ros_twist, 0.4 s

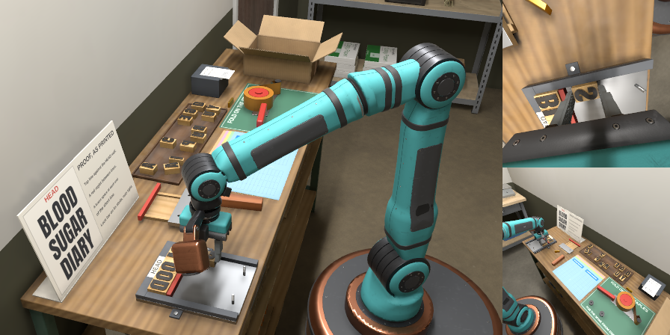R 612 101 39, -1 0 -100, -92 40 0, 44. Camera 662 1046 942, -13 -81 -57, -99 14 2

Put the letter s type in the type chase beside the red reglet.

twist: {linear: {x: 0.001, y: -0.001, z: -0.001}, angular: {x: -0.01, y: -0.01, z: -0.01}}
gripper: {position: 0.059}
